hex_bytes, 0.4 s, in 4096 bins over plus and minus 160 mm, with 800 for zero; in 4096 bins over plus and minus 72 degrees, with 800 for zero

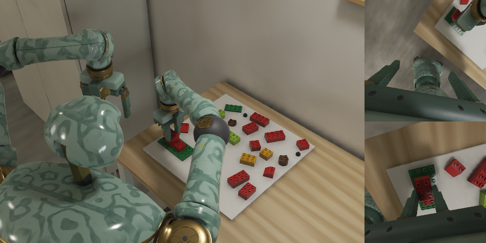R -74 1005 1040, 0 100 -1, 74 1 67, 30. L -243 786 928, 0 100 0, 93 0 -38, 110. Base. Camera 1822, -3 67 74, 100 4 0

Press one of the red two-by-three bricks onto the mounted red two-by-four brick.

8017F888F800800800D04800800800800800800000800800800
